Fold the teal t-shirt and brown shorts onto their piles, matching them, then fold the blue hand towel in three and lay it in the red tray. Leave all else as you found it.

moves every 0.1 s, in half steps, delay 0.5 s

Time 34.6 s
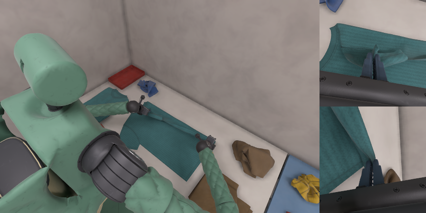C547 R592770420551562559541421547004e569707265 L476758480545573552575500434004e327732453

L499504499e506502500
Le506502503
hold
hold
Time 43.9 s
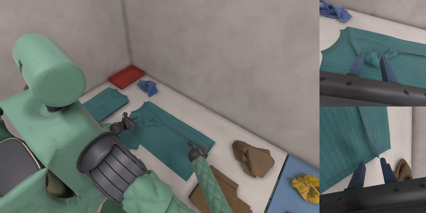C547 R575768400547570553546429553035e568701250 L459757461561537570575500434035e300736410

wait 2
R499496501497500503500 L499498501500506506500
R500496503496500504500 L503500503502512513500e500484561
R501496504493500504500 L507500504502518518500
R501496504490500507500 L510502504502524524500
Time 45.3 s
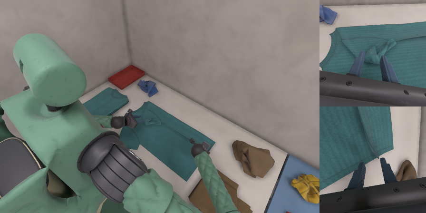C547 R576768402540579547552438559035e571699254 L463758463565553555554518418035e301727436

R503496503489500509500 L507500504500526525500
R503496503490500507500 L506500503500524525503
R503496503492500509500 L506502503500526528500
R501496504492500509500 L506502503502526527500
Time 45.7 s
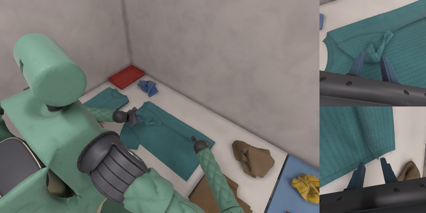C547 R577768403536584541555446563038e573698257 L465759463563565543533528410035e305719453

R503494503490500507500 L507500504500526525500
R501496501490500507500 L506500506500524525500
R503494503492500509500 L506500506502524527500
R501494504492500509500 L506502503502526527500
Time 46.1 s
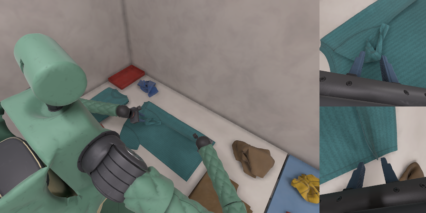C547 R578768404530589534558454567038e575698261 L467760464556576532509533406038e311713466

R501496504490500507500 L504500504500526525500
R501496504490500507503 L504500504500524525500
R500494503490500507500 L506498506502524527500
R501494501492500509500 L504500504502526527500e556490532
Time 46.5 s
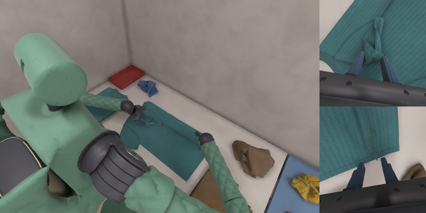C547 R579767405525593528561463570038e577698265 L469761465545586523484534407038e319708476

R503494503492500509500 L503498506500526525500
R501494504490500507500 L504498507500524525500
R500496503492500506500 L501500504500518520500
R501496501496500504500 L500498503502512513500
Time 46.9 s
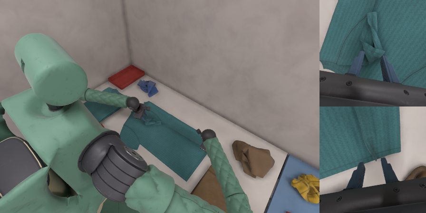C547 R580767406519596521563472572041e578698269 L470761466531594517460529413038e329706482

L500496500502508507500
hold
hold
L497498500
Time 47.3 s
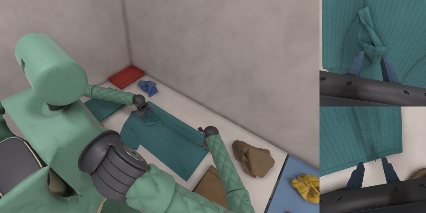C547 R580767407513598515564481574041e579698273 L472762468515598513440520423038e339704488

L497500500500498500505
R500500503 L499508499497498503500
R503504508499500501496 L499518496492500506510
R504510510496500501500 L497526494489500509500
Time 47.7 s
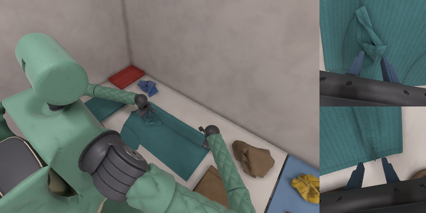C547 R581767407511598513565482574041e579698274 L472762468511598513435517426038e343704490

R504514510496500501494 L497534494487500510505
R503518508497500503500 L496536493486500512500
R503520506 L496536493487500510500
R500526503 L496536496
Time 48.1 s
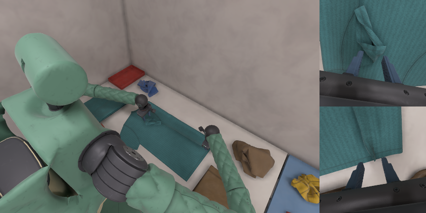C547 R581767408511598513565483574041e579698274 L472763468510599512435515425050e343704490

R499530501 L497534497
R499524499 L499526499500500500500
R499516499 L497516500
L499506501
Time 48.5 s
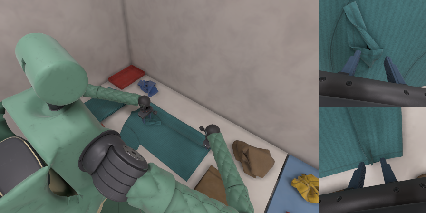C547 R582771410509599511565486575035e579700278 L472771467502600502435503424054e346707489

R499500501
L499498499
hold
hold
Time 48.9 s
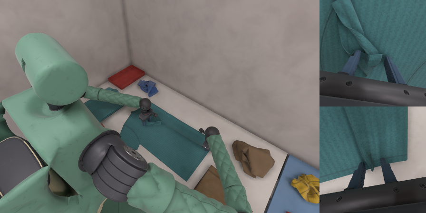C547 R583777410509599511565486575035e578702279 L472778467500600500435500424054e347709487

hold
L499498499
hold
hold
R499496499500500500493 L500498500500500500486
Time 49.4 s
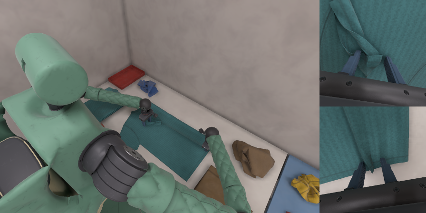C547 R583778410509599511565486575035e577703279 L472779467500600500435500424054e347709487

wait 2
R497498500
R497498500500500500493 L499498499500500500490
L499498499500500500490
L497498500500500500496
hold
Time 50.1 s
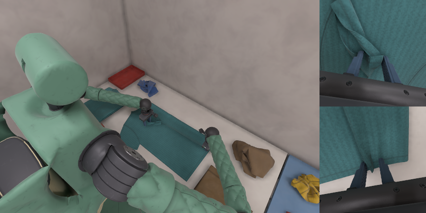C547 R583778410509599511565486575028e577703279 L472779467500600500435500424041e348709487

hold
hold
R499496499500500500492 L499498499500500500490
L500498500500500500490
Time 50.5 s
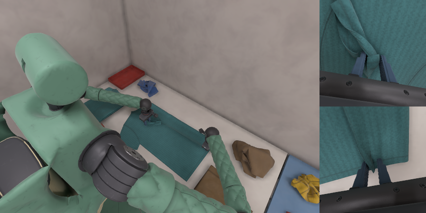C547 R583778410509599511565486575021e577703279 L472779467500600500435500424026e348710487

L500498500500500500496
hold
hold
hold
R497496500500500500494 L497498500500500500494
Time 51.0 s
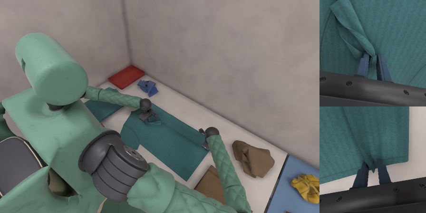C547 R583778410509599511565486575021e577703279 L472779467500600500435500424017e348709487

R497496500500500500494 L497498500500500500494
R497498500500500500495 L497496500500500500495
hold
L499498499
